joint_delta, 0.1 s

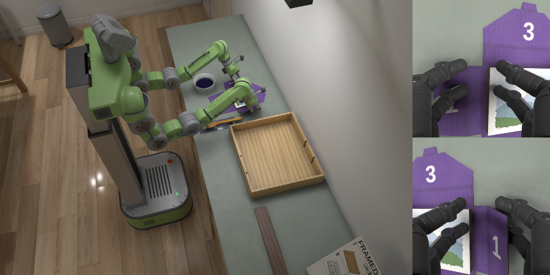R joints -11 14 63 40 156 111 -114, 666 -34 34, 37 28 -89, 8 -96 -27, 34, tips 18 -25 147, 18 25 146, -18 26 147, -18 -25 147. L joints 1 5 64 51 53 -120 141, 647 155 30, 40 -20 -90, 7 -97 25, 34, tips 18 25 147, 18 -25 147, -18 -25 146, -18 24 146. Torso joints 536. Base. Camera 198 -1199 1429, 10 59 -80, 97 -25 -7

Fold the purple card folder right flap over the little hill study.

R467456518548490461545499t500500500i500500500m500499500r500500500 L499497492503492509494501t500500500i500500500m500497500r500502501 T502 B500500500
